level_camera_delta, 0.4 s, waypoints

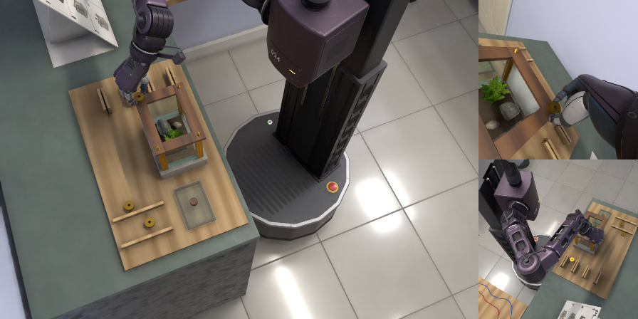R -216 1027 631, 0 100 0, -70 0 -71, 11, tips 9 22 105, 15 52 106, 5 38 58, -8 35 52, -18 34 47. Base. Camera 2066, 2 91 42, 100 -2 0

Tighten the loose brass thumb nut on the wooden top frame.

R500500500500500500506t505495500i497506500m500500499r500500499l500500500 B500500500
